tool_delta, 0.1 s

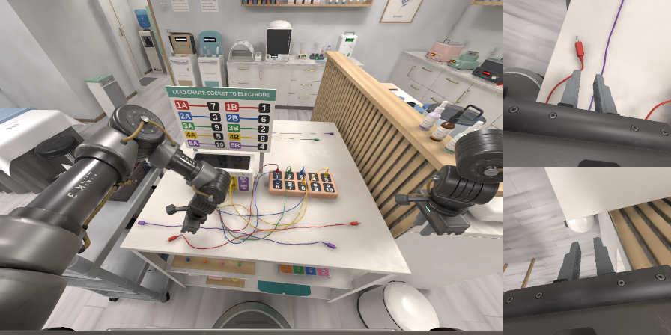R 515 486 229, 26 97 -2, 8 0 100, 21. L -260 625 298, -55 84 -2, -4 0 100, 21. Base. Head 0 45. Camera 692, 0 71 71, 100 0 0

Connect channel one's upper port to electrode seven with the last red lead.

R522513508500498499500 L503500502503500496500 B500500500 E501500
